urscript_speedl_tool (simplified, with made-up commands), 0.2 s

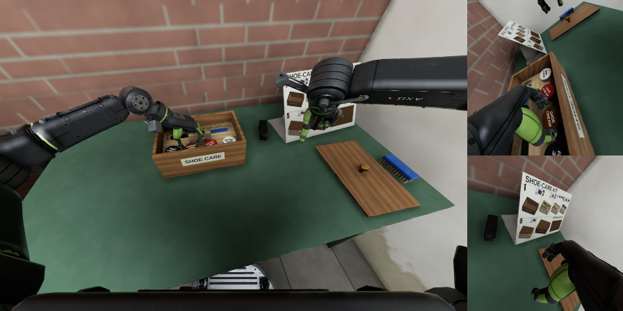R 235 322 380, 2 100 0, 64 -1 77, 65, tips 15 7 124, 24 87 125, 6 87 125, -10 40 66, -21 39 60. L -160 411 417, -1 100 -1, -87 -1 -49, 49, tips 15 -15 125, 24 -79 125, 7 -79 125, -10 -40 66, -21 -39 59. Base. Head 0 49. Camera 529, 0 75 66, 100 0 0

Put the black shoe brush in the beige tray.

right: speedl(in_tool([0.000, 0.000, 0.000, 0.00, 0.00, 0.00]), a=5)
right: rq_move(81)
right: set_thumb([0.000, 0.000, 0.000])
right: set_index([0.000, 0.000, 0.000])
right: set_middle([0.000, 0.000, 0.000])
right: set_ring([0.000, 0.000, 0.000])
right: set_little([0.000, 0.000, 0.000])
left: speedl(in_tool([-0.004, 0.006, -0.168, 0.00, 0.00, 0.02]), a=5)
left: rq_move(133)
left: set_thumb([0.000, 0.016, 0.002])
left: set_index([-0.001, -0.010, 0.002])
left: set_middle([0.000, -0.013, 0.002])
left: set_ring([0.000, 0.000, -0.006])
left: set_little([-0.004, -0.004, -0.006])
set_base([0.000, 0.000, 0.00])
set_head([0.00, 0.00])
